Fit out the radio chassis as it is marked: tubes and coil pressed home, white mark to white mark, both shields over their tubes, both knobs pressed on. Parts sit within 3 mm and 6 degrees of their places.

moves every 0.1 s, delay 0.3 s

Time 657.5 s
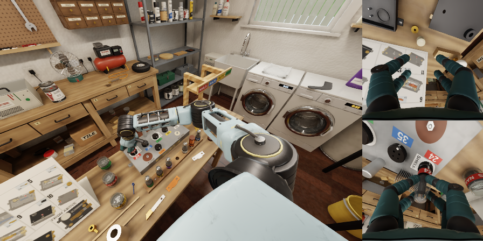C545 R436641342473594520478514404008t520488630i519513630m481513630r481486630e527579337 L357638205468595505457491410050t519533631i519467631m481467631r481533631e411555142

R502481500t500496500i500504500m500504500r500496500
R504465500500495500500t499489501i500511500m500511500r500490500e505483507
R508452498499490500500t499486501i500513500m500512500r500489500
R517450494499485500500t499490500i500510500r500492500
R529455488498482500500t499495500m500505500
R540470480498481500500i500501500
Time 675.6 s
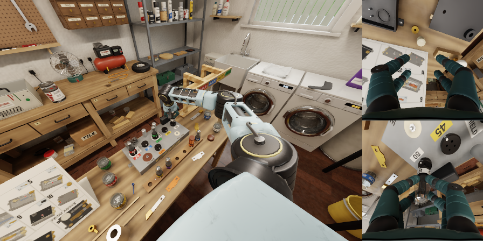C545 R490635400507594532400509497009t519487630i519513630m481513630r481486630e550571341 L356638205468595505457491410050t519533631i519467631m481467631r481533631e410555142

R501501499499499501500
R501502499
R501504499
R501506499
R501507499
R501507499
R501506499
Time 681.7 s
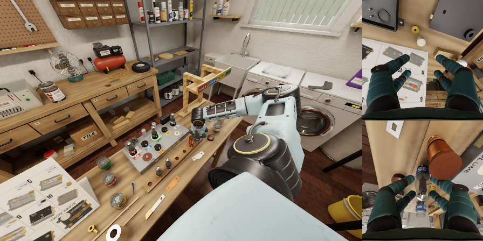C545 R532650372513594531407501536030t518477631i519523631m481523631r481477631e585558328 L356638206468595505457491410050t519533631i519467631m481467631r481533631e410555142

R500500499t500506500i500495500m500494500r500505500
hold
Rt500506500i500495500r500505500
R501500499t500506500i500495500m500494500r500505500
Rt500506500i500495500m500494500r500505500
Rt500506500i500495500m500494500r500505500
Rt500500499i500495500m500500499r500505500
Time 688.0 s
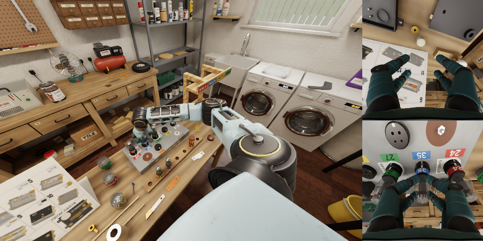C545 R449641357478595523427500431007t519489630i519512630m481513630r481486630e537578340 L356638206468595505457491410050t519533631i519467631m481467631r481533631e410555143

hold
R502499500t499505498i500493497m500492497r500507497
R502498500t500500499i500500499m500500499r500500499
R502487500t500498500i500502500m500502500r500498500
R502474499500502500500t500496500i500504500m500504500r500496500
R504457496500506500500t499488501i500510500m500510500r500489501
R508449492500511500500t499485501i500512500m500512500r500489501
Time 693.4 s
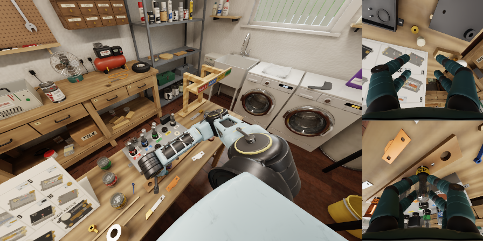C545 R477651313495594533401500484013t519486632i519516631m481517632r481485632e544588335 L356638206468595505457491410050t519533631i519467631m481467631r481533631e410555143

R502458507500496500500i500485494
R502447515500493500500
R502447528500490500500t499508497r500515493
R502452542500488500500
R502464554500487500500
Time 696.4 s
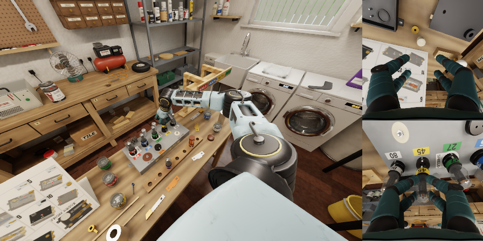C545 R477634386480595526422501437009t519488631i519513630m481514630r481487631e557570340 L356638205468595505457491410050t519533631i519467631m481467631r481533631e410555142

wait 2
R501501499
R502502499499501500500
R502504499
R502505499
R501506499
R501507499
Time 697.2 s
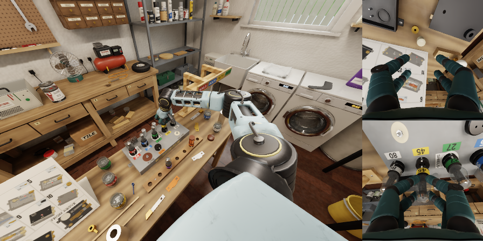C545 R476635386480595525422501437009t519488631i519513630m481514630r481487631e556570340 L356638205468595505457491410050t519533631i519467631m481467631r481533631e410555142

R501507499
R501506499
R501504499
hold
hold
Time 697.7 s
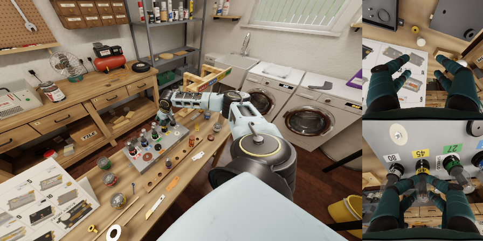C545 R477637386480595525422500438009t519488631i519513630m481514630r481487631e556571340 L356638205468595505457491410050t519533631i519467631m481467631r481533631e410555142

hold
R501504500
R501509500
R501514499
R501517499
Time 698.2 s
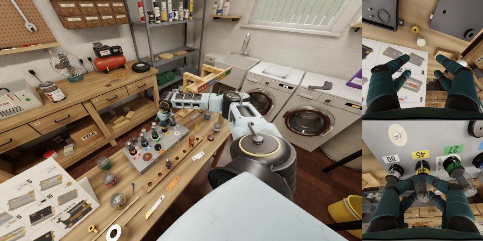C545 R477639386480595525422500438009t519488631i519513630m481514630r481487631e556571340 L356638205468595505457491410050t519533631i519467631m481467631r481533631e410555142

R501516499
R501514500t500509496m500486494
R501505500
R501497500
R501496500
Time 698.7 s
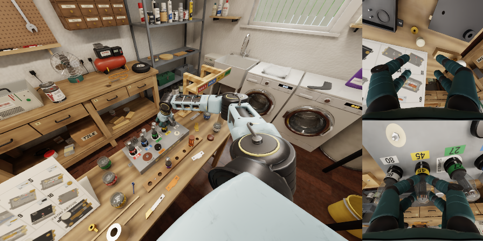C544 R476641387480594526422500438007t519488630i519512630m481514630r481487630e555572341 L356638206468595506457491410050t519533631i519467631m481467631r481533631e410555144

R501496499
hold
hold
hold
hold
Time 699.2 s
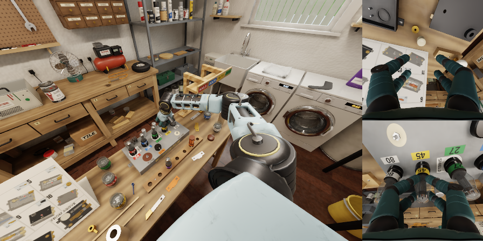C545 R477640386480595525422500437008t520489630i519513630m481514630r481487630e555572340 L356638205468595505457490410050t519533631i519467631m481467631r481533631e410555142

R501498499t499504498i500493497m500493497r500508497
R501497499t500501500i500499500m500500499r500500499
R501486499t500498500i500502500m500502500r500498500
R502473498500501499500t500496500i500504500m500504500r500496500
R503457493500505499500t499488500i500510500m500510500r500490500
R507449487500509498500t499486500i500513500m500511501r500488500
R514451477501513498500i500510500
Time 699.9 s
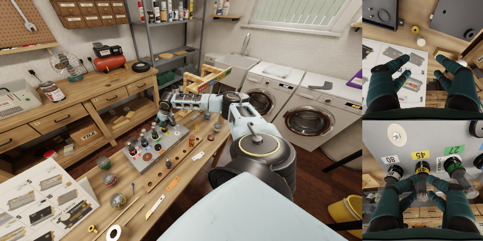C545 R477639385480595525422500437013t520486631i519516631m481516630r481485630e556572340 L356638205468595505457491410050t519533631i519467631m481467631r481533631e411555142

R523459467501514497500t500495500i500505500r500495500
R534477460501515497500
R543494458500516497500
R549510461500516497500
R552521466500516497500
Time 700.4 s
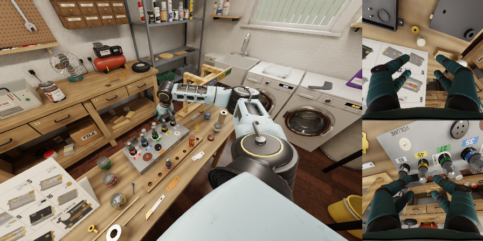C545 R481621378486595528414503449038t519473631i519527631m481527631r481473631e561566340 L356638205468595505457491410050t519533631i519467631m481467631r481533631e411555142

R554528473500516497500
R555532478500516497500
R555533484500516497500
R553532487500514498500
R546526491500511498500
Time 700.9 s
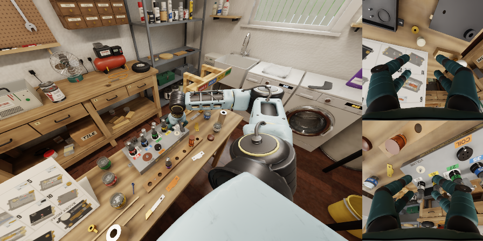C545 R500626365496595531405506469038t519472631i519527631m481527631r481473631e576562334 L356638206468595505457491410050t519533631i519467631m481467631r481533631e410555142

R537520493
R524512496
hold
R505501498500501500500
hold
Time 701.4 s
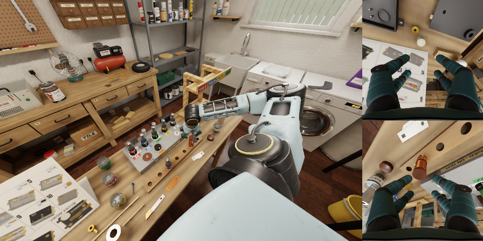C545 R519637361503595532402509484038t519472631i519527631m481527631r481473631e586556328 L356638206468595505457491410050t519533631i519467631m481467631r481533631e410555142

hold
hold
R500507500t500501500i500498500m500497500r500502500
R500515500t500505500i500492499m500492499r500507499
R500522500t500501500i500498500m500498500r500502500
R501524500t500505499i500492498m500492498r500508498
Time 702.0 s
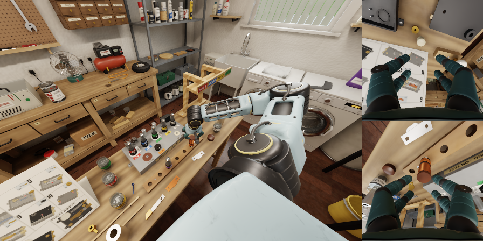C545 R521638360504595532401509486038t519472631i519527631m481527631r481473631e587555326 L356638206468595505457491410050t519533631i519467631m481467631r481533631e410555142

R501521500t500501500i500498500m500498500r500501500
R501517499t500505499i500492498m500492498r500507499
Rt500499501i500503501m500504501r500497501
hold
hold
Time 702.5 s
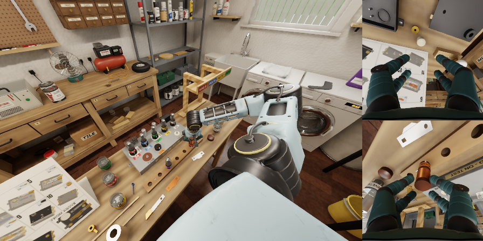C545 R521646360504595532401509486027t519477630i519520630m481520630r481479630e585558328 L356638206468595505457491410050t519533631i519467631m481467631r481533631e410555142

Rr500498501
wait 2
R501500500t500505500i500496500m500495500r500505500
R501501500
Rt500505500i500496500r500505500
Rt500505500i500496500m500495500r500505500
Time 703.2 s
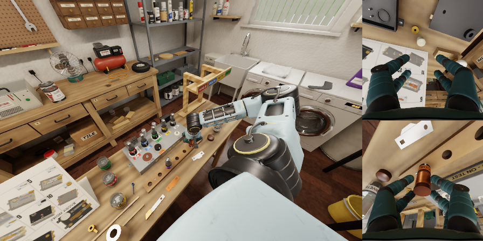C545 R521648360504595532401509485030t519476631i519523631m481523631r481477631e584559329 L356638206468595505457491410050t519533631i519467631m481467631r481533631e410555142

Rt500505500i500496500m500495500r500505500
Rt500505500i500496500r500505500
Rt500505500i500501500m500498500r500499500
R500498499t500503499i500496499m500495498r500505498
R500488499t500507496i500486495m500486494r500514494
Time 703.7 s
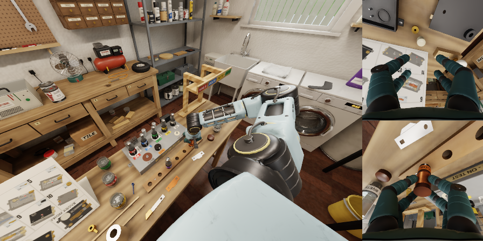C545 R521648361504595532401509485017t519484631i519518631m481517631r481483631e584559329 L356638206468595505457491410050t519533631i519467631m481467631r481533631e410555142

R499475499500499500500t499512494i500477490m500478490r500522490
R492463498500494500500t499513494i500478490m500478490r500521490
R483457496500487500500m500480491
R471459493500482500500m500481491r500519491
R463464492500479500500
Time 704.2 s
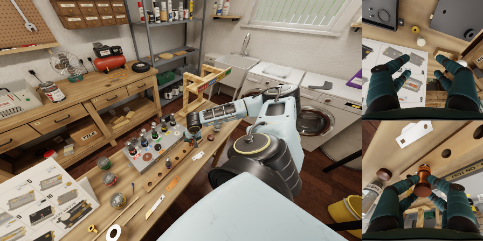C545 R521645360504595532401509485011t519488630i519515630m481513630r481487630e585558328 L356638206468595505457491410050t519533631i519467631m481467631r481533631e410555142

R456472491500477500500
R451479490500477500500
R449484490500477500500e470515519
R447489489500477501500
R447493489500477501500
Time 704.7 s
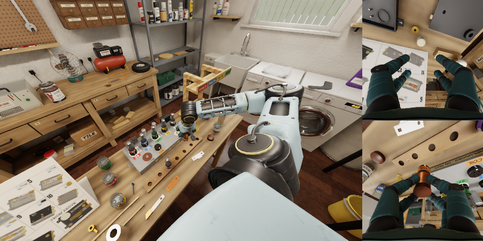C545 R509630358497595532407509463010t519488630i519514630m481513630r481487630e584557329 L356638206468595505457491410050t519533631i519467631m481467631r481533631e410555143

R447497489500476501500
R448501489500477500500
R450505490500478500500
R457509491500483501500
R466512492500488501500
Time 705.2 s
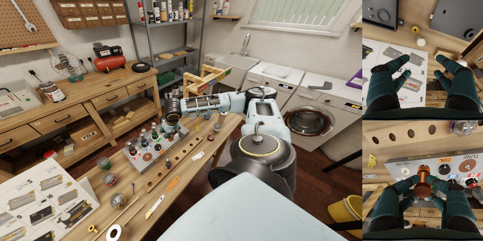C545 R488626354487595529424509436010t519488630i519514630m481513630r481487630e571564336 L356638206468595505457491410050t519533631i519467631m481467631r481533631e410555142

R479511495
R490509497
R498507499
R501506499
hold
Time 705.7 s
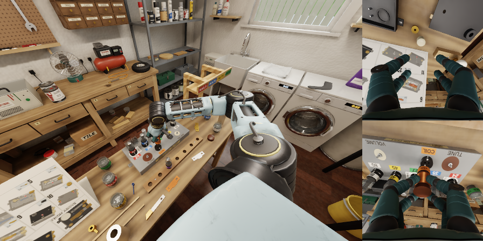C545 R471630351481595524440509420010t519488630i519514630m481513630r481487630e558570340 L356638205468595505457491410050t519533631i519467631m481467631r481533631e411555142

hold
hold
hold
R501500500498499499500
R501502501496498498500
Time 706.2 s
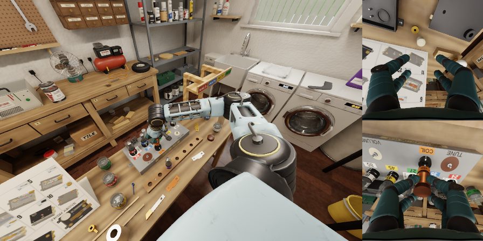C545 R470632351480595525441508420010t519488630i519514630m481513630r481487630e557571340 L356638205468595505457491410050t519533631i519467631m481467631r481533631e410555142

R501503501496498498500
R501504501
R501506500
R501507499
R501508499
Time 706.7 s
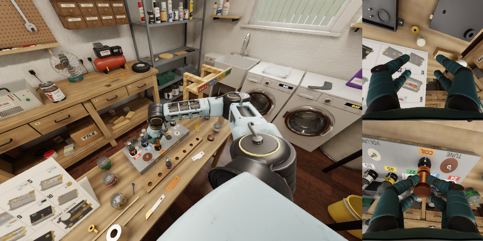C545 R470633351482596521442507419010t519488630i519514630m481513630r481487630e556571340 L356638205468595505457491410050t519533631i519467631m481467631r481533631e410555142

R501507500
hold
R501502500
R501500499500500500500
hold
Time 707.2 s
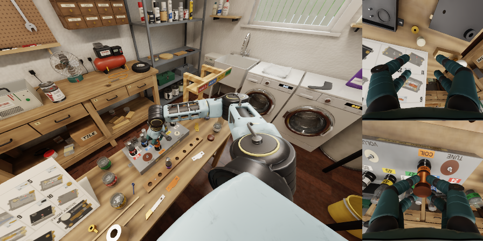C545 R470636351482596520442507418010t519488630i519514630m481513630r481487630e556572340 L356638205468595505457491410050t519533631i519467631m481467631r481533631e410555142

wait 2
R501505500
R501510500
R501517500
R501519500
R502519500
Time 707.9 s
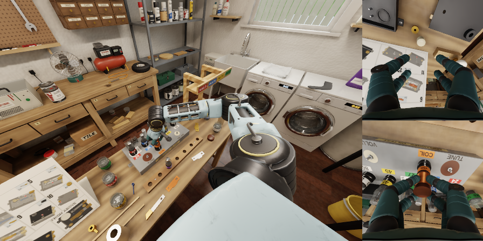C545 R470637351482596520442507418010t519488630i519514630m481513630r481487630e556573340 L356638205468595505457491410050t519533631i519467631m481467631r481533631e410555142

R502516501
R502506501
R502498501
R502496501
hold
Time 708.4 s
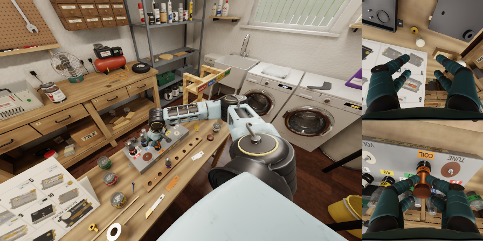C544 R469639352481596521443507418009t519488629i519513629m481512629r481487630e554574341 L356639206468595506457491410050t519533631i519467631m481467631r481533631e409556144

hold
hold
hold
hold
R501499500t500506498i500490496m500490496r500510496
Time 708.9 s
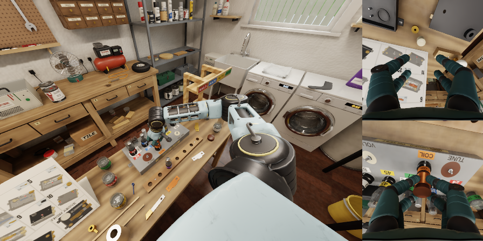C545 R470638351482596520443506418009t519488630i519513630m481512630r481487630e556573339 L356638205468595505457491410050t519533631i519467631m481467631r481533631e410555142

R501497500t500499500i500499500m500499500r500499500
R502486499t500498500i500502500m500502500r500498500
R505472498t500496500i500504500m500504500r500496500
R515458493500501500500t499489500i500510500m500511500r500490500
R529453488500503500500t499479500i500520500m500520500r500480500
R545459486500507500500t499483500i500516500m500517500r500484500
R557468489501510500500t500491500i500509500m500510500r500490500
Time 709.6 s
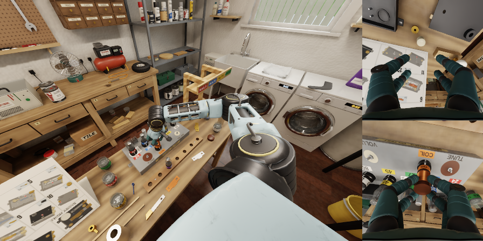C545 R470635351482596520443506418016t520485630i519517630m481516631r481484631e556572339 L356638205468595505457491410050t519533631i519467631m481467631r481533631e411555142

R564480497501513500500t500498501
R568489505501514499500
R568497516501515499500
R566502524501515499500
R563506532501516500500
